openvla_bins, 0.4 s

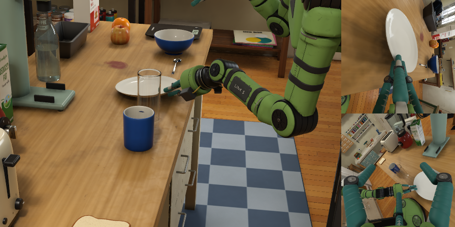R 31 -364 1643, -63 59 -51, -75 -29 59, 102. L -1 -69 1702, -64 19 75, -34 -94 -5, 9. Camera 706, 3 -90 -43

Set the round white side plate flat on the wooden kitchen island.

128 128 128 128 128 128 255 128 131 130 128 128 128 1
